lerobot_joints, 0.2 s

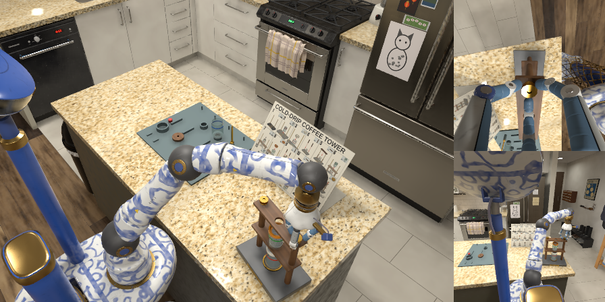R joints 18 37 -52 62 28 93 158, 427 -369 286, 0 1 -100, -77 64 0, 30, tips 0 -23 146, 19 9 146, -22 11 146. Torso joints 589. Base. Camera -106 -675 1163, 48 55 -68, 75 -66 0
{"j1.pos": 18.0, "j2.pos": 36.8, "j3.pos": -51.6, "j4.pos": 62.1, "j5.pos": 28.3, "j6.pos": 92.9, "j7.pos": 157.6, "grip.pos": 21, "thumb_x.pos": 0.0, "thumb_y.pos": -22.8, "thumb_z.pos": 146.1, "index_x.pos": 19.2, "index_y.pos": 9.0, "index_z.pos": 145.9, "middle_x.pos": -22.0, "middle_y.pos": 11.1, "middle_z.pos": 146.5, "t1.pos": 589.5, "forward.pos": 0.0, "left.pos": 0.0, "turn_left.pos": 0.0}

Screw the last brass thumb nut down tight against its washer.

{"j1.pos": 18.4, "j2.pos": 36.8, "j3.pos": -51.6, "j4.pos": 60.9, "j5.pos": 28.3, "j6.pos": 94.0, "j7.pos": 157.7, "grip.pos": 23, "thumb_x.pos": 0.0, "thumb_y.pos": -24.0, "thumb_z.pos": 146.1, "index_x.pos": 21.7, "index_y.pos": 12.0, "index_z.pos": 145.4, "middle_x.pos": -22.4, "middle_y.pos": 11.4, "middle_z.pos": 146.5, "t1.pos": 589.5, "forward.pos": 0.0, "left.pos": -0.2, "turn_left.pos": 0.0}
